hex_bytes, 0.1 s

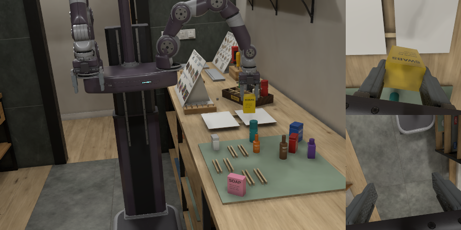R -366 389 1445, 0 100 0, 99 0 11, 94. L 331 552 1693, 0 100 0, 99 0 -10, 55. Base. Camera 705, -2 34 94, 100 7 0

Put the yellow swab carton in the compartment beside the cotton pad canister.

80080080080080080000080080080080080080079E69D7FA803
